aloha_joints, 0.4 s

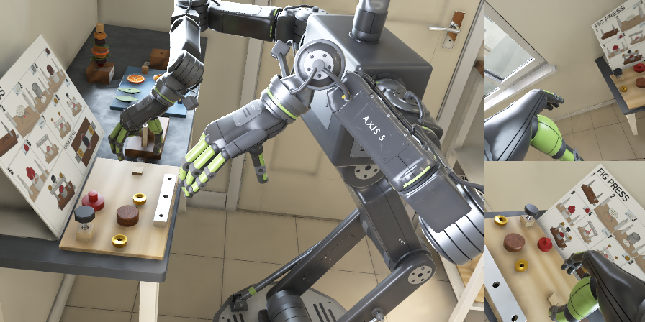R joints 86 34 -94 114 -132 77 -101, 484 -69 91, 0 -1 -100, 99 13 0, 68, tips 15 5 124, 24 88 125, 6 88 125, -10 40 66, -21 39 60. L joints 100 79 -61 116 87 -94 36, 407 359 325, 0 -1 -100, -100 0 0, 96, tips 15 12 123, 21 -106 124, 4 -106 125, -13 -107 122, -28 -104 102. Torso joints 433. Base. Camera 613 987 806, -28 -78 -56, -96 26 13
[1.741, 1.383, -1.058, 2.031, 1.514, -1.643, 0.626, 1.00, 0.015, 0.012, 0.123, 0.021, -0.106, 0.124, 0.004, -0.106, 0.125, -0.013, -0.107, 0.122, -0.028, -0.104, 0.102, 1.504, 0.597, -1.645, 1.996, -2.304, 1.337, -1.770, 0.71, 0.015, 0.005, 0.124, 0.024, 0.088, 0.125, 0.006, 0.088, 0.125, -0.010, 0.040, 0.066, -0.021, 0.039, 0.060, 0.433, 0.000, 0.000, 0.000]

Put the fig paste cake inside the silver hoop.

[1.741, 1.383, -1.057, 2.032, 1.514, -1.644, 0.628, 1.00, 0.015, 0.012, 0.123, 0.021, -0.106, 0.124, 0.004, -0.106, 0.125, -0.013, -0.107, 0.122, -0.028, -0.104, 0.102, 1.477, 0.308, -1.649, 1.749, -2.325, 1.329, -1.760, 0.71, 0.015, 0.005, 0.124, 0.024, 0.087, 0.125, 0.006, 0.088, 0.125, -0.010, 0.040, 0.066, -0.021, 0.039, 0.059, 0.433, 0.000, 0.000, 0.000]
